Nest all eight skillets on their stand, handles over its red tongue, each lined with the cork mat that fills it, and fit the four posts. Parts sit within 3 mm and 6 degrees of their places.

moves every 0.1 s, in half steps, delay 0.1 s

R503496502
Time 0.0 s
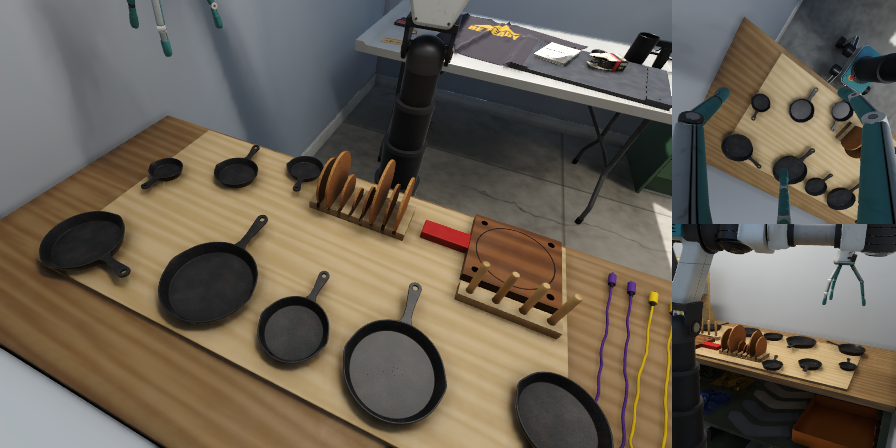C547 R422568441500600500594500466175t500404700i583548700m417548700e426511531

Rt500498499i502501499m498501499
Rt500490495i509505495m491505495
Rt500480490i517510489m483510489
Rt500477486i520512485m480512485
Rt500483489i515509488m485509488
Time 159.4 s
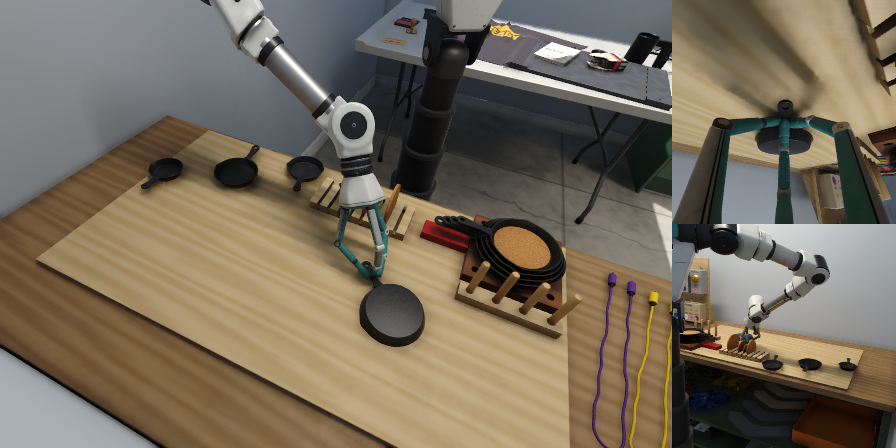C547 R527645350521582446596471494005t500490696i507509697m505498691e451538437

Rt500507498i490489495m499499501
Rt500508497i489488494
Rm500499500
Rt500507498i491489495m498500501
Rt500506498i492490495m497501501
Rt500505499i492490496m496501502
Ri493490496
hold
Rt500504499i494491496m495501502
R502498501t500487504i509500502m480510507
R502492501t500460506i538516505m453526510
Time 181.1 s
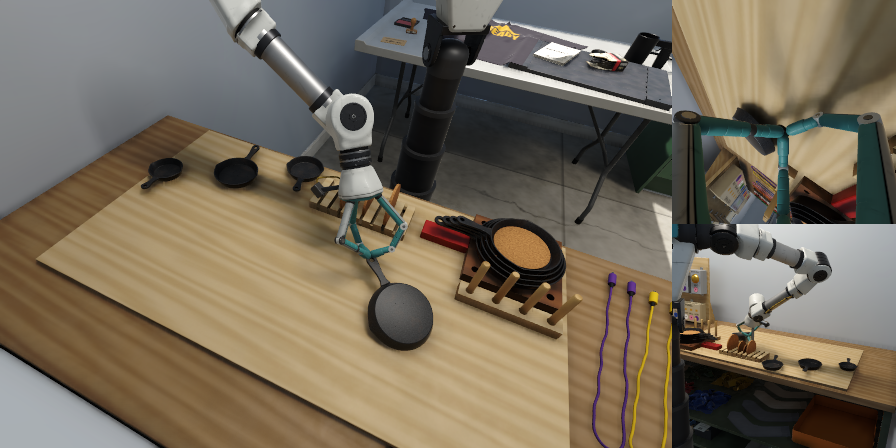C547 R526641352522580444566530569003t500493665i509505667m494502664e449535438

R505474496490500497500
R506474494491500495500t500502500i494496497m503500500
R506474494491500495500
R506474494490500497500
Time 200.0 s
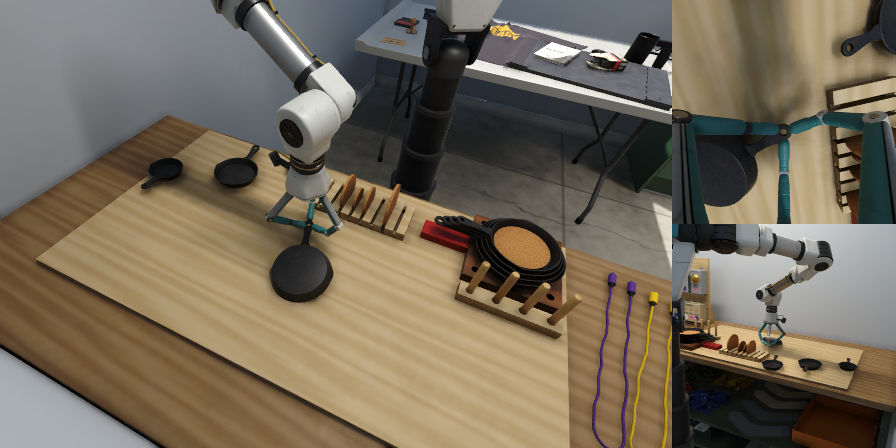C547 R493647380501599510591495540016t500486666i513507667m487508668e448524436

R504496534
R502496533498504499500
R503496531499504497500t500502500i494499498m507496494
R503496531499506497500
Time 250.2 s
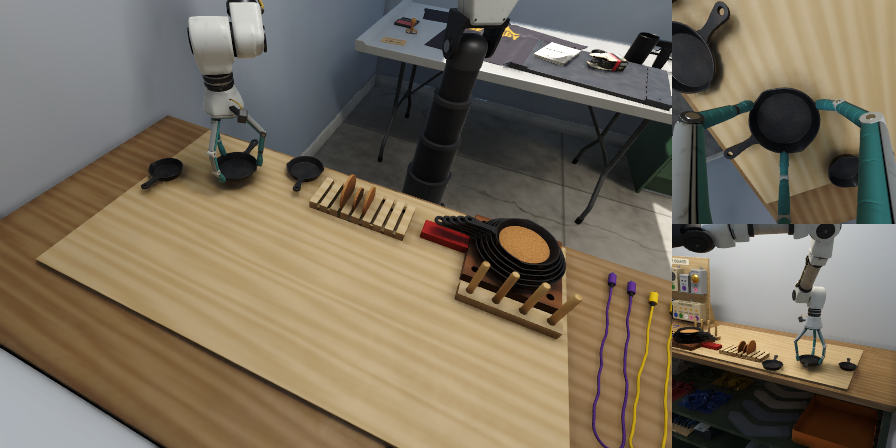C547 R445634426500600500403500477104t500442700i552530700m450529699e457496494

R595404466500466500500
R616426457500466500500
R627450452500466500500e496516477
R636468449500466500500e494532462
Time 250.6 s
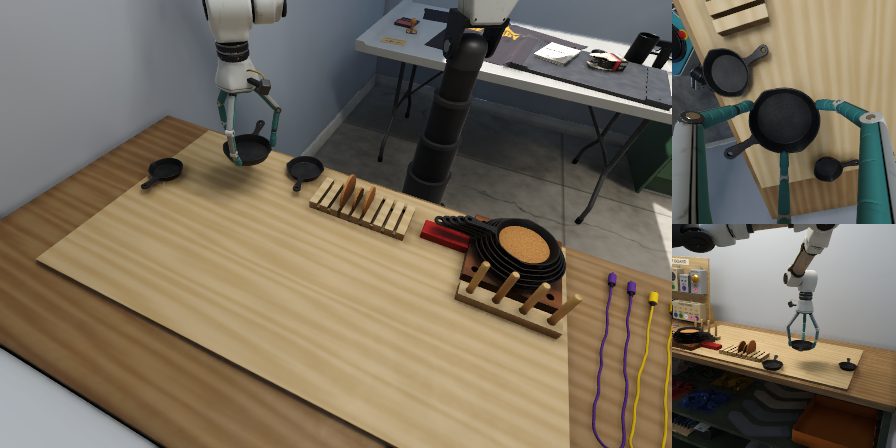C547 R463619419499600500409499458104t500442700i552530700m450529699e458494496

R639480447500466500500
R639488447500466500500
R641492448500466500500
R641494448501466498500
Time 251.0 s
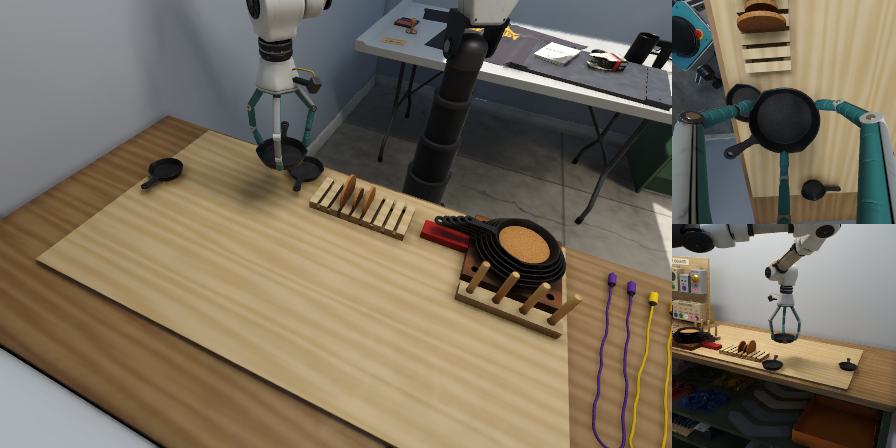C547 R485617410499600500419499441104t500442700i552530700m450529699e457500486

R641494448501466498500
R641494448501466498500
R641496448500466500500
R641494448498466499500
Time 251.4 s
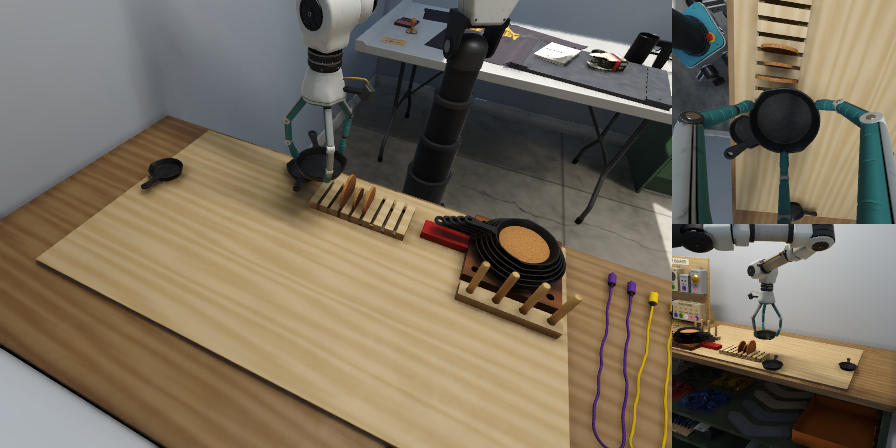C547 R504616402500600500430500429104t500442700i552530700m450529699e458511471

R641494448498466499500
R640494450498466499500
R640494450500466500500e552570389
R640494450500466500500e562564388
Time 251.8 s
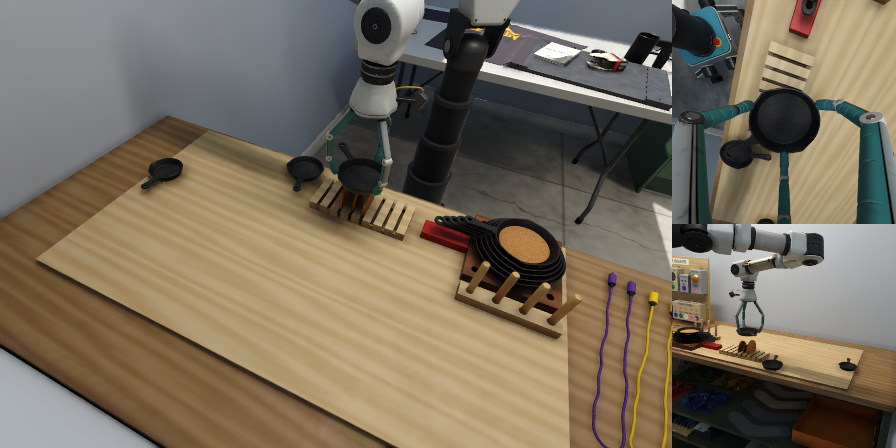C547 R527616393500600500445500417104t500442700i552530700m450529699e464524453

R641494448500466500500
R641494448498466499500
R640494450498466499500
R640494450498466499500
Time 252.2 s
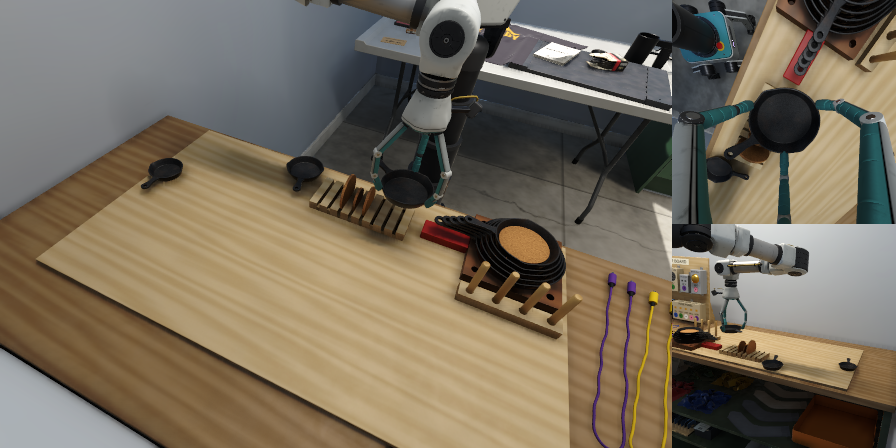C547 R552616383500600500464500407104t500442700i552530700m450529699e477534435

R640494450499466502500
R641494448499466502500e609532407
R643494449498466499500e615524413
R640496450498466499500e617518421
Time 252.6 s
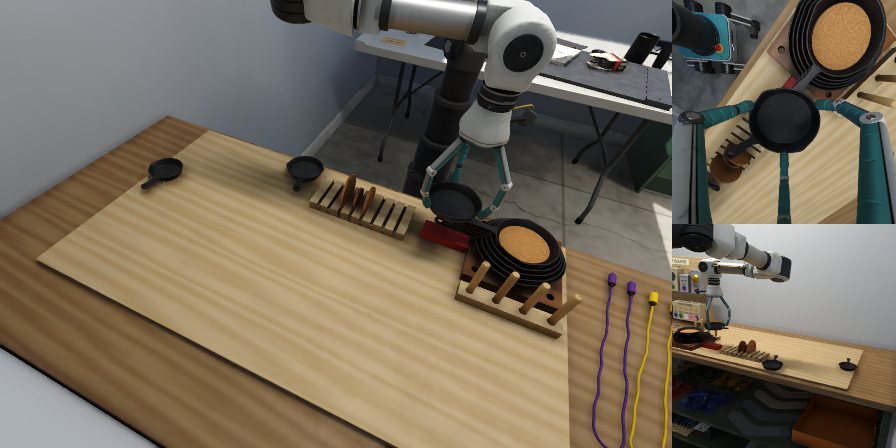C547 R574616374500600500483500402104t500442700i552530700m450529699e495541419

R639498451498466499500i485492499m513491499e619514429
R636502452498466499500
R621508455498470499500
R596514467498474499500
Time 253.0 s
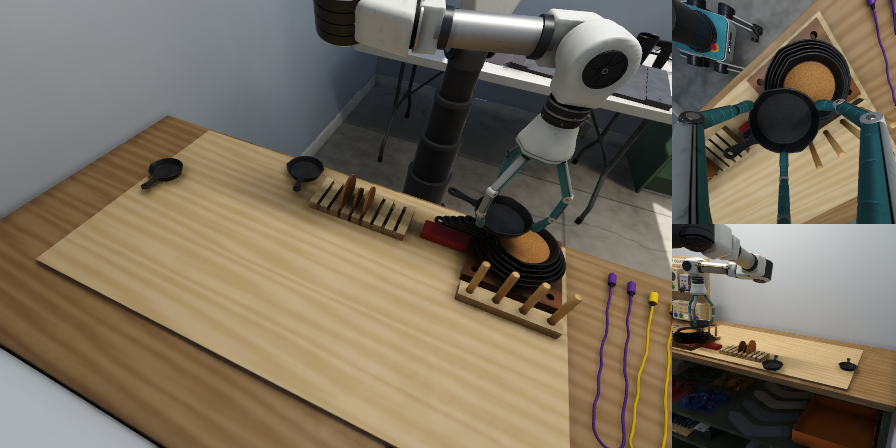C547 R594617367500600500499500400104t500442700i551530700m450528699e515543408

R562514479498482499500
R533508491
hold
hold
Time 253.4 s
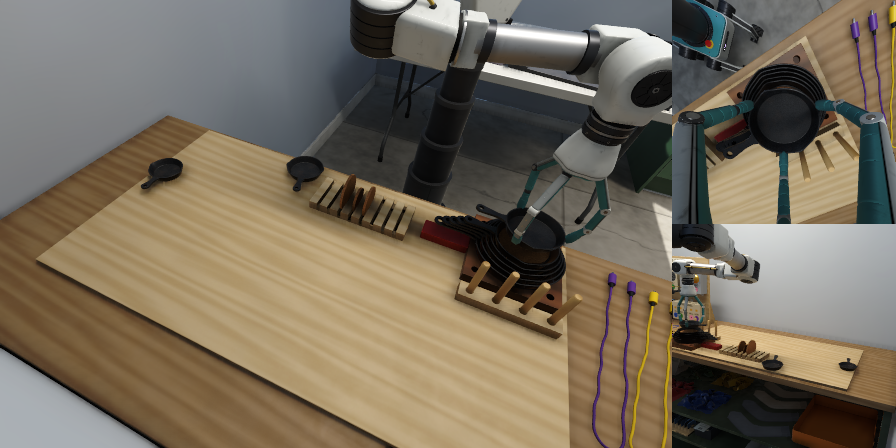C547 R604619362500600500509500400104t500442700i551530700m450528699e522544405

Ri487492500m515492500
hold
hold
hold
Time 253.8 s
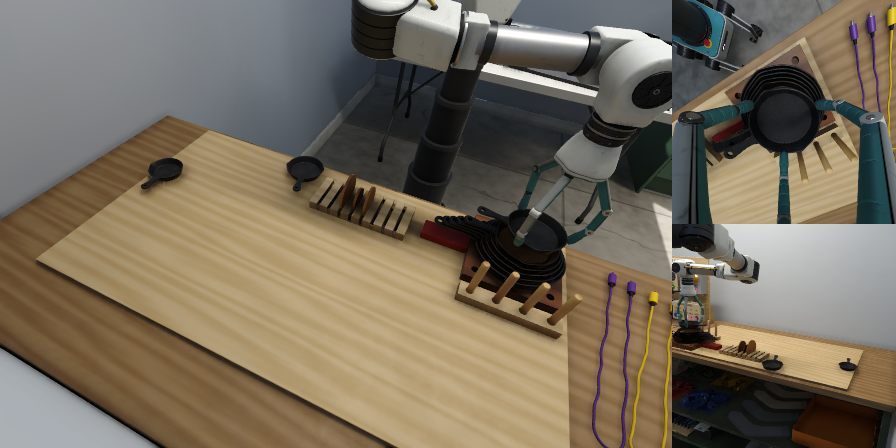C547 R604619362501600499509499400104t500442700i552530700m450529700e522544405

R502512505501500503500
R502528508
R502536508
R502532505502500501500
R501520503
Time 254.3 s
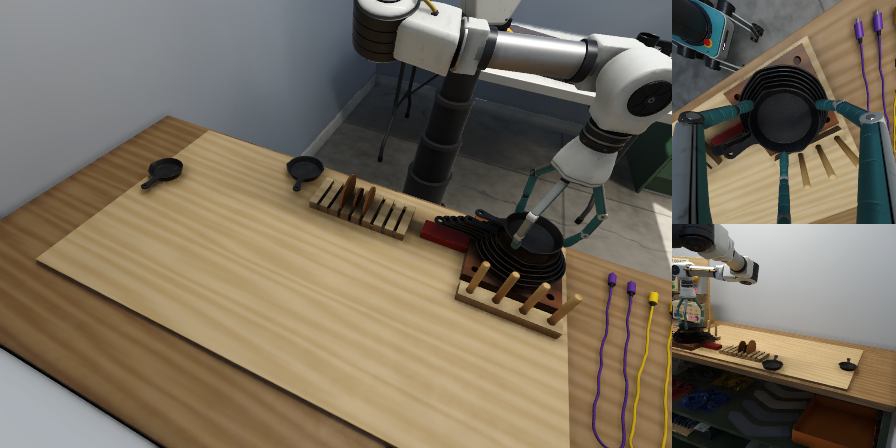C547 R604624363500600500509500400104t500442700i552530700m450529700e523547406

hold
hold
hold
hold
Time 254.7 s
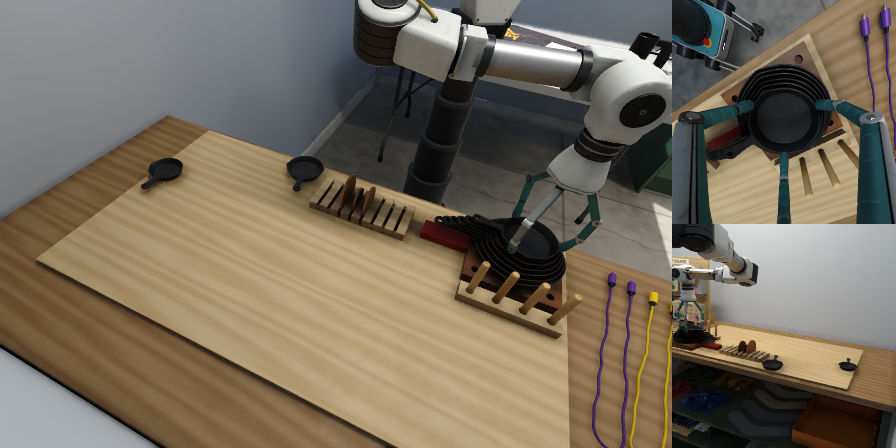C547 R604626363500600501509501400104t500442700i552530700m450529700e523547406

Rt500505500i493496500m507496500
Rt500499500i500500501m500500501
Ri501500500m499500500
Rt500499500i501501500m499501500
Rt500498500i501501500m499501500
Rt500497500i501501500m498501500
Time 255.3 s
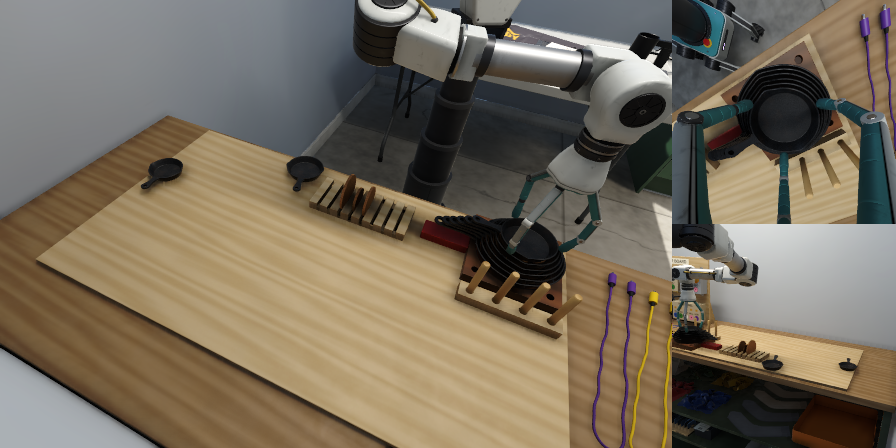C547 R604626363500600501509501400109t500440700i554531700m448530700e523547406

Rt500492500i507504500m493504500
Rt500492500
Ri504502499m495503499
hold
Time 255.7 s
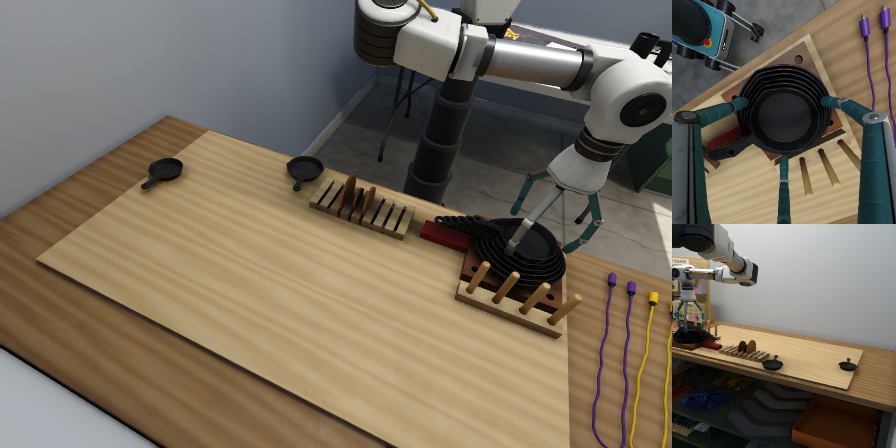C547 R604626363499600501509501400125t500431700i560534699m440535699e523547406

R501496503
R501494503
R501488503
R501480503
R503466504
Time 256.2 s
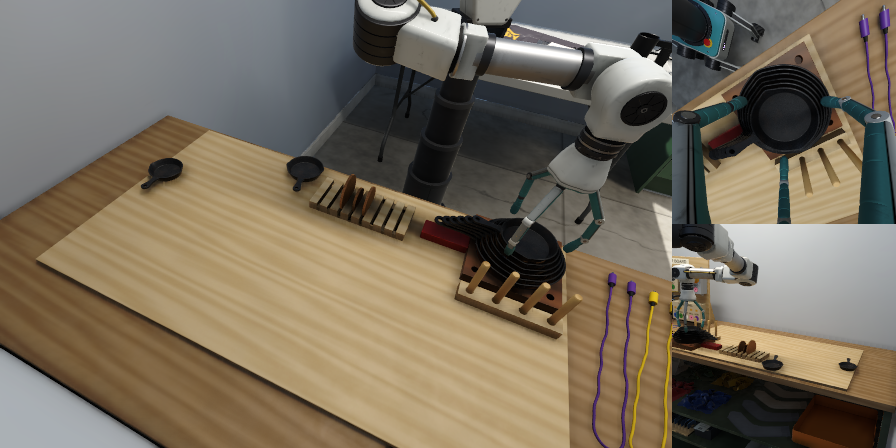C547 R604625363500600501509501400126t500431700i560534699m440535699e523547406

R503452504
R503440502e494470490
R502434501
R501442503
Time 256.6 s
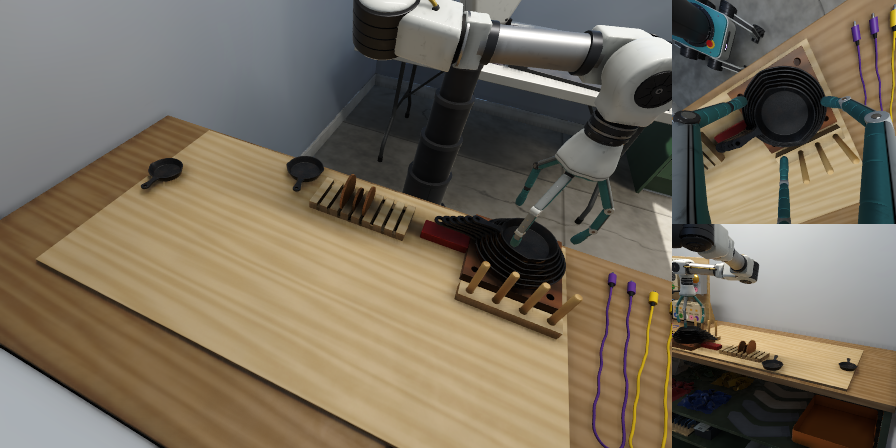C547 R604617363499600500509500400126t500431700i560534699m440535699e523543404

R501456503
R501474503
hold
hold
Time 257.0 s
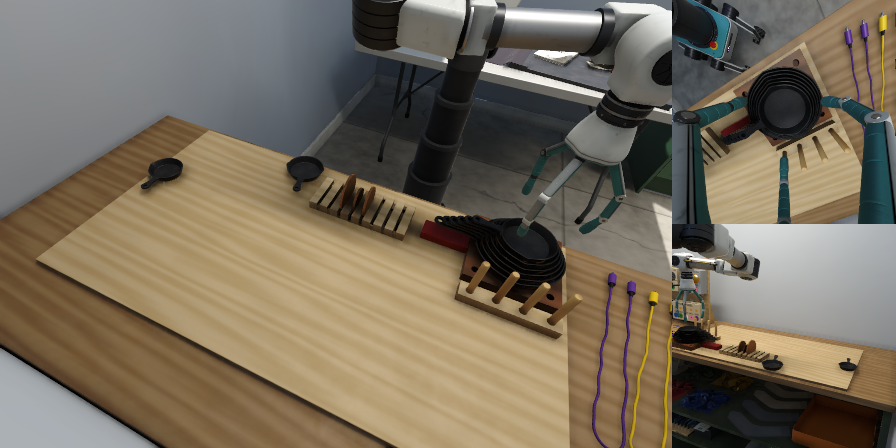C547 R604611363499600501509501400126t500431700i560534699m440535699e522541404

hold
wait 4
R485498510t500505500i494497500m505497500
R464500519t500511500i489494500m510494500
R433504534t500512500i488494500m511494500
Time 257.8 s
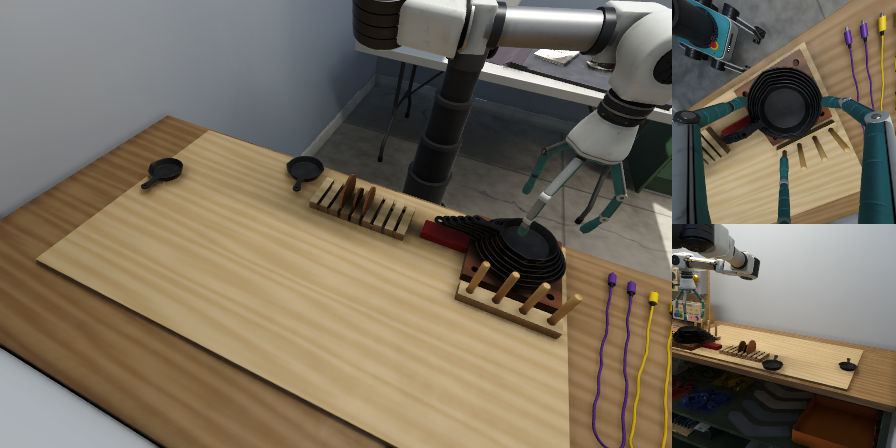C547 R603611364499600501509501400119t500434700i557533699m443533699e520541405

R407506544t500512500i489494500m511494500
R389508553t500512500i489493500m511494500
R379508557t500512500i489493500m510494500
R376508559t500512500i490494500m510494500e382482572
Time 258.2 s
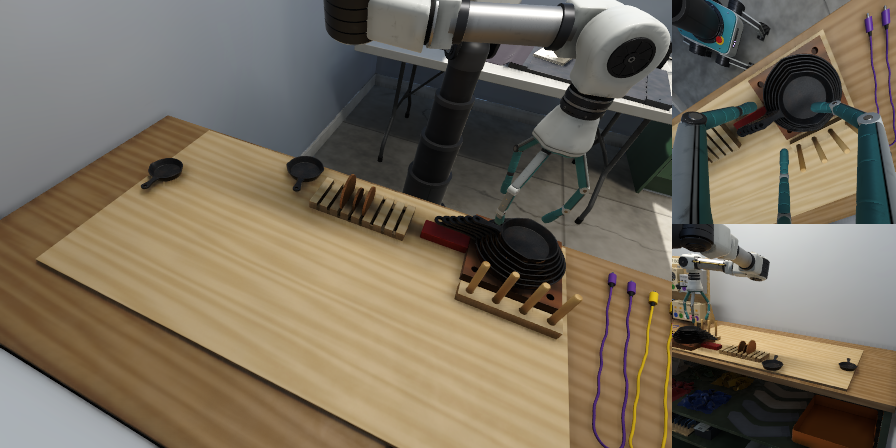C547 R588613370500600500509500400084t500451700i541524699m458525699e504541412

R375508561t500512500i490494500m510494500e383474579
R373508560t500512500i490494500m510494500
R373508560t500512500i490494500m510494500
R376508559500498500500t500512500i490494500m510494500
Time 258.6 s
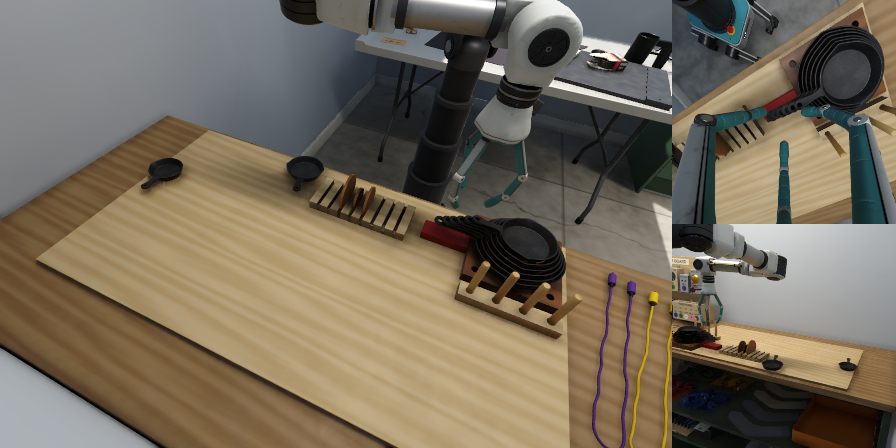C547 R567614380500600500509500400054t500467700i529516699m470517699e485536426

R376508559t500503500i498499500m503498500
R376508559t500507498i492496498m508495498
R376508559t500502500i497499500m503498500
R376508559t500503500i497499500m503498500
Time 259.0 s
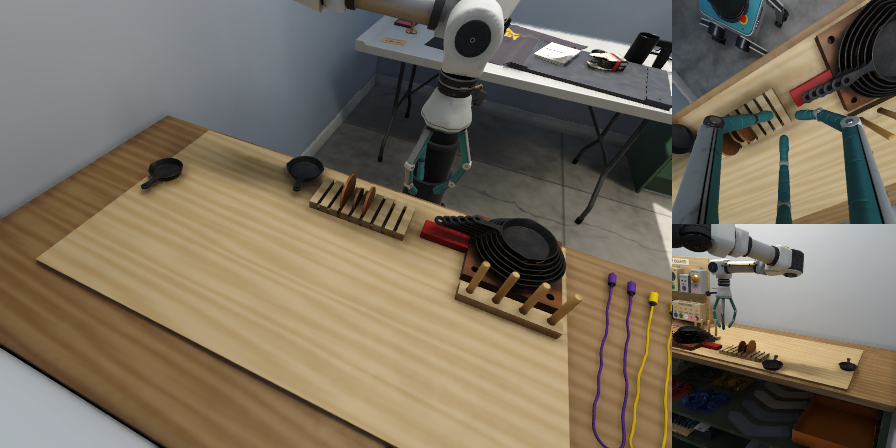C547 R547616389500600500510500401033t500477699i520511698m480512698e471530443

R376508559t500506499i494496499m507496499
R378506558t500501500i499499500m502499500
R382506556t500498501i502501501m498501501
R402506549
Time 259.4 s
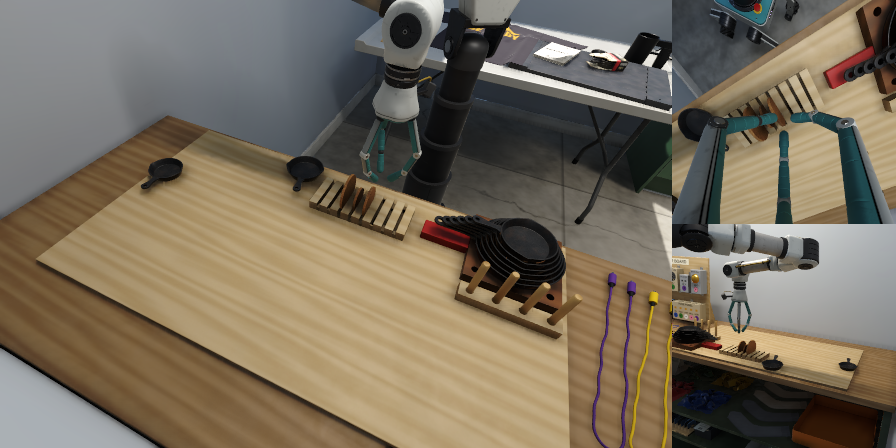C547 R524618399500600500510500401027t500479699i517510699m483510699e461519460

R425504536
R455500523
hold
R494498506
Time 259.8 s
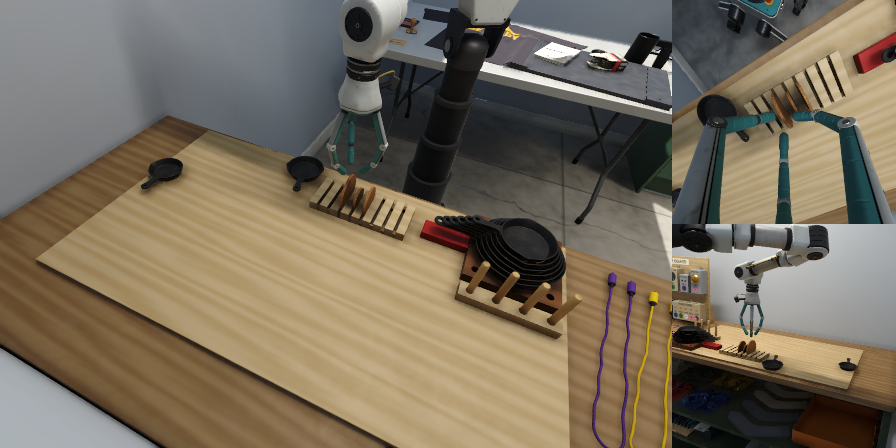C547 R514619404500600500510500401031t500478700i519511699m481511700e458513469

hold
hold
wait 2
R503510502500502500500t500504500i496498500m504498500
R503522504t500505499i495497499m506497499
